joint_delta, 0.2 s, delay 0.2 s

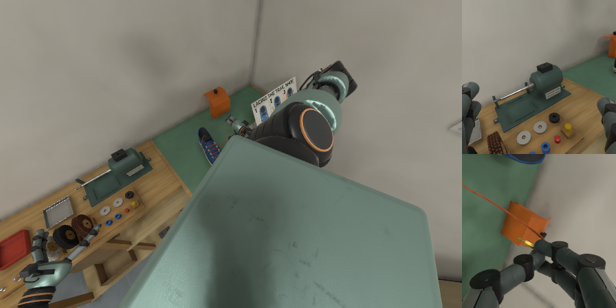R joints -60 76 110 -45 -59 106, 368 -597 1044, 77 -53 -36, 55 26 80, 0, tips 0 -2 143, 12 3 145, -12 2 145. L joints 5 12 87 86 -53 -1, 588 133 1075, 62 -76 -19, -78 -59 -20, 126, tips 0 75 145, 12 -74 147, -12 -74 147. Torso joints 901. Base. Head -62 57. Camera 84 -63 1649, 25 -48 -84, -89 -46 0

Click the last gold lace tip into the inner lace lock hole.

R490509501494570528500t500515491i500487493m500488494 E501500
